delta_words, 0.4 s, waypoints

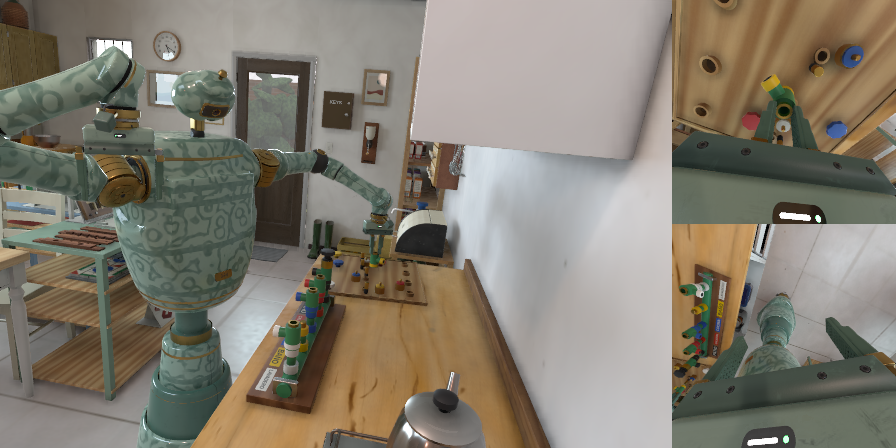R -383 176 760, 0 100 0, -90 0 -43, 110. L 200 517 1566, 0 100 0, -99 0 -15, 22. Base. Camera 619, 2 26 97, 100 -8 0

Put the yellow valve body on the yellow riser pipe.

R right 1 near 1 L right 11 up 24 near 123 cw 24 close 22 B500500500
